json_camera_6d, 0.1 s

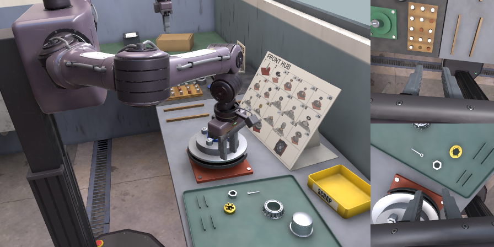R 124 81 942, 9 83 55, -72 44 -54, 32. L -80 -414 1443, 7 86 50, 21 47 -86, 32. Base. Camera 705, -7 -86 -50
{"right": {"position": [0.124, 0.081, 0.942], "rotation": [0.692, 0.340, -0.637, -0.716, 0.439, -0.543], "gripper": 0.032}, "left": {"position": [-0.080, -0.414, 1.443], "rotation": [0.975, -0.166, 0.145, 0.208, 0.474, -0.856], "gripper": 0.032}, "base": [0.000, 0.000, 0.000]}

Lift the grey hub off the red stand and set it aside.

{"right": {"position": [0.110, 0.056, 0.963], "rotation": [0.425, 0.511, -0.747, -0.898, 0.341, -0.278], "gripper": 0.032}, "left": {"position": [-0.080, -0.414, 1.443], "rotation": [0.975, -0.166, 0.146, 0.209, 0.476, -0.855], "gripper": 0.032}, "base": [0.000, 0.000, 0.000]}
